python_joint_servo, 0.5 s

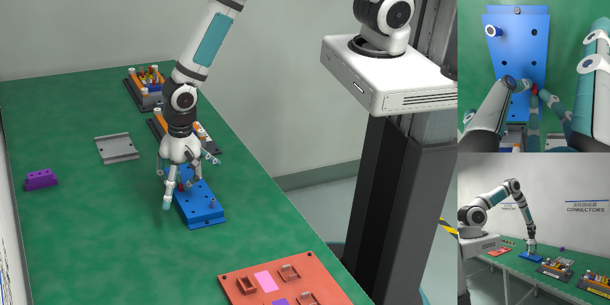R joints -8 52 100 0 28 54, 583 70 47, 0 0 -100, 69 -72 0, 19, tips 0 -18 146, 112 -36 130, 10 14 146, -10 14 147, -113 -37 129. Torso joints 783. Base. Camera 797 1233 884, -23 -81 -53, -97 26 3
arm.servo_j([-0.133, 0.903, 1.750, -0.004, 0.485, 0.940])
arm.gripper.move(0.019)
arm.move_thumb(0.000, -0.018, 0.146)
arm.move_index(0.112, -0.036, 0.130)
arm.move_middle(0.010, 0.014, 0.146)
arm.move_ring(-0.010, 0.014, 0.147)
arm.move_little(-0.113, -0.037, 0.129)
torso.move(0.783)
base.move(0.000, 0.000, 0.000)

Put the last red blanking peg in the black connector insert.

arm.servo_j([-0.134, 0.905, 1.750, -0.004, 0.482, 0.941])
arm.gripper.move(0.010)
arm.move_thumb(0.000, -0.013, 0.146)
arm.move_index(0.113, -0.037, 0.129)
arm.move_middle(0.008, 0.011, 0.146)
arm.move_ring(-0.007, 0.009, 0.147)
arm.move_little(-0.114, -0.037, 0.128)
